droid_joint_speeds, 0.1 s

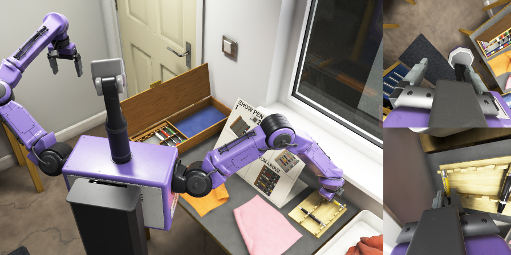R joints 152 46 -58 89 51 -26 28, 311 -749 65, 33 -26 -91, -72 55 -42, 20. L joints 155 53 50 84 -1 -141 79, 463 361 424, -1 0 -100, 0 -100 0, 94. Torso joints 724. Base. Camera -761 -372 1309, 74 13 -66, 18 -98 0

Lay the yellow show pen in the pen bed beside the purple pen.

[0.14, 0.35, 0.13, -0.09, -0.01, 0.38, -0.41, 0.79, 0.01, 0.00, 0.00, 0.00, 0.00, 0.00, 0.01, 0.00, -0.001, 0.000, 0.000, 0.00]
